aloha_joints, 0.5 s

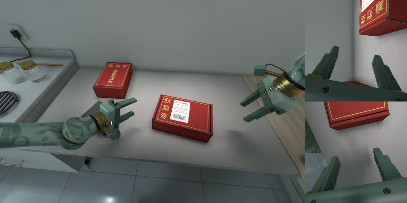R joints 123 75 -122 113 127 -79 -20, 433 -329 182, 9 30 -95, 96 -26 1, 60. L joints 74 54 -104 125 -19 -37 15, 477 82 147, 69 -67 -28, -18 21 -96, 60. Torso joints 333. Base. Head 0 48. Camera 147 1 547, 67 0 -74, 0 -100 0
[1.300, 0.951, -1.820, 2.187, -0.333, -0.643, 0.269, 0.55, 2.141, 1.306, -2.128, 1.974, 2.220, -1.374, -0.341, 0.54, 0.333, 0.000, 0.000, 0.000, -0.001, 0.837]

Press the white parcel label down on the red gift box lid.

[1.299, 0.950, -1.820, 2.187, -0.333, -0.643, 0.269, 0.55, 2.139, 1.308, -2.127, 1.968, 2.220, -1.378, -0.347, 0.54, 0.333, 0.000, 0.000, 0.000, 0.000, 0.837]
